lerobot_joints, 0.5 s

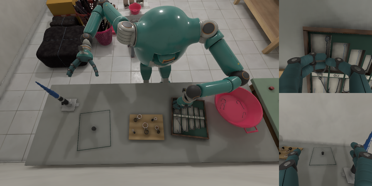R joints -56 27 65 144 156 -13 8, 266 -501 985, 99 -6 -14, -4 -99 12, 126, tips 0 -75 146, 12 74 147, -12 74 147. L joints 93 48 -61 112 77 -95 -20, 448 67 764, 0 -3 -100, 21 98 -3, 0, tips 0 8 129, 12 -6 130, -12 -6 130. Torso joints 357. Base. Camera 700 -221 1567, -43 4 -90, 10 99 -1
{"right_j1.pos": -56.1, "right_j2.pos": 27.4, "right_j3.pos": 65.3, "right_j4.pos": 143.7, "right_j5.pos": 156.0, "right_j6.pos": -13.5, "right_j7.pos": 7.7, "right_grip.pos": 100, "right_thumb_x.pos": 0.0, "right_thumb_y.pos": -74.9, "right_thumb_z.pos": 145.6, "right_index_x.pos": 11.5, "right_index_y.pos": 73.7, "right_index_z.pos": 146.7, "right_middle_x.pos": -11.5, "right_middle_y.pos": 73.7, "right_middle_z.pos": 146.7, "left_j1.pos": 92.7, "left_j2.pos": 47.5, "left_j3.pos": -60.8, "left_j4.pos": 112.1, "left_j5.pos": 77.2, "left_j6.pos": -95.5, "left_j7.pos": -20.0, "left_grip.pos": 0, "left_thumb_x.pos": 0.0, "left_thumb_y.pos": 8.2, "left_thumb_z.pos": 128.9, "left_index_x.pos": 11.5, "left_index_y.pos": -6.1, "left_index_z.pos": 130.2, "left_middle_x.pos": -11.5, "left_middle_y.pos": -6.2, "left_middle_z.pos": 130.2, "t1.pos": 357.3, "forward.pos": 0.0, "left.pos": 0.0, "turn_left.pos": 0.0}

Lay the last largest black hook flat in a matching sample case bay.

{"right_j1.pos": -56.1, "right_j2.pos": 27.4, "right_j3.pos": 65.3, "right_j4.pos": 143.7, "right_j5.pos": 156.0, "right_j6.pos": -13.5, "right_j7.pos": 7.7, "right_grip.pos": 100, "right_thumb_x.pos": 0.0, "right_thumb_y.pos": -74.9, "right_thumb_z.pos": 145.6, "right_index_x.pos": 11.5, "right_index_y.pos": 73.6, "right_index_z.pos": 146.8, "right_middle_x.pos": -11.5, "right_middle_y.pos": 73.6, "right_middle_z.pos": 146.8, "left_j1.pos": 92.3, "left_j2.pos": 47.3, "left_j3.pos": -61.1, "left_j4.pos": 111.9, "left_j5.pos": 76.7, "left_j6.pos": -95.1, "left_j7.pos": -20.2, "left_grip.pos": 0, "left_thumb_x.pos": 0.0, "left_thumb_y.pos": 6.0, "left_thumb_z.pos": 127.3, "left_index_x.pos": 11.5, "left_index_y.pos": -4.4, "left_index_z.pos": 129.4, "left_middle_x.pos": -11.5, "left_middle_y.pos": -4.5, "left_middle_z.pos": 129.5, "t1.pos": 357.3, "forward.pos": 0.0, "left.pos": 0.0, "turn_left.pos": 0.0}
